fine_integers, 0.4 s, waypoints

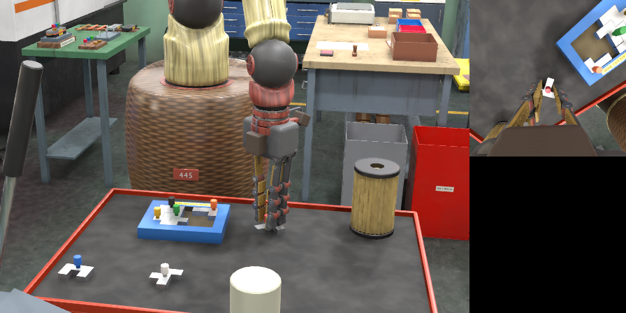R 520 212 35, 0 0 -100, -63 -78 0, 25. Camera 1613 264 559, -93 -10 -35, -11 99 1
52042,21242,3455,-29582,10513,-67,2530

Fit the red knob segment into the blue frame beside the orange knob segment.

52029,21220,3274,-29571,10509,-84,35
